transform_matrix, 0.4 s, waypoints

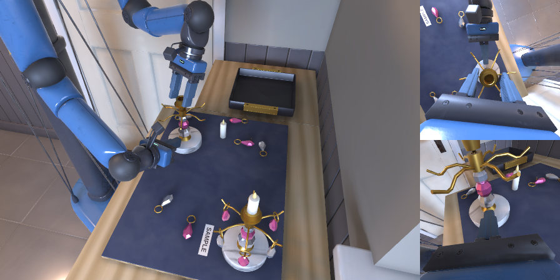R 398 -163 52, 28 86 -43, 95 -31 1, 0. L 409 -117 191, -20 -32 -93, -84 55 -1, 48. Base. Camera 634 -731 668, -16 69 -71, 98 22 0
right matrix: 0.125 0.951 0.284 0.398 0.409 -0.310 0.858 -0.163 0.904 0.009 -0.428 0.052; gripper: 0.000
left matrix: -0.510 -0.836 -0.201 0.409 -0.772 0.548 -0.322 -0.117 0.379 -0.009 -0.925 0.191; gripper: 0.048
base: 0.000 0.000 0.000

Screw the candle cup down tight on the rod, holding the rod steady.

right matrix: 0.132 0.951 0.281 0.398 0.418 -0.310 0.854 -0.163 0.899 0.005 -0.438 0.048
left matrix: -0.583 -0.812 -0.033 0.411 -0.810 0.584 -0.058 -0.115 0.066 -0.007 -0.998 0.192
